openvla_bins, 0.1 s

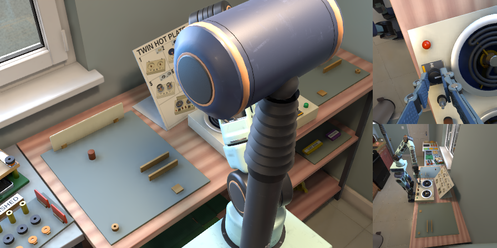R 221 20 1462, 1 74 67, -61 -52 60, 25. Base. Camera 1085, -1 -75 -67

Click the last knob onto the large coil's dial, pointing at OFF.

128 127 127 128 128 129 66 128 128 128
